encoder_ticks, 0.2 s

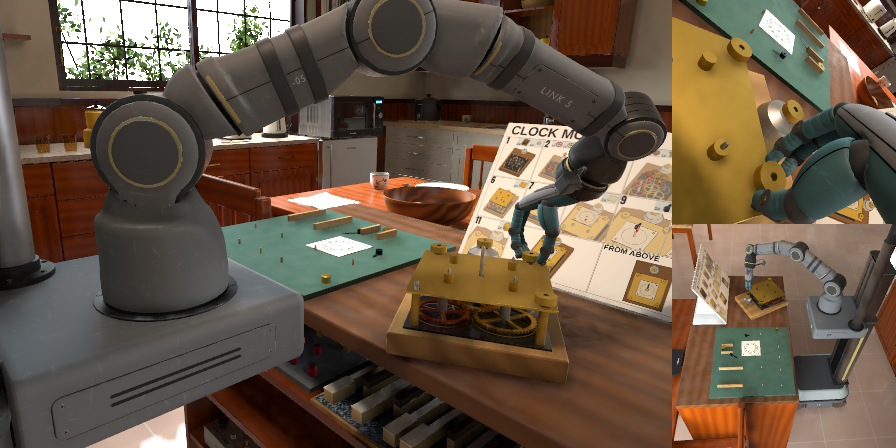R joints 33 56 1 58 36 80 -117, 524 -184 100, 0 1 -100, 30 96 1, 21, tips 13 20 105, 20 54 106, 6 54 105. Torso joints 594. Base. Camera -145 -499 323, 65 71 -26, 74 -67 1
2428,2684,2055,2711,2454,2959,722,21,13,20,105,20,54,106,6,54,105,594,0,0,2048

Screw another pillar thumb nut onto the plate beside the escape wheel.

2433,2567,2043,2915,2540,2760,831,20,13,20,104,20,54,105,6,50,106,594,0,0,2048
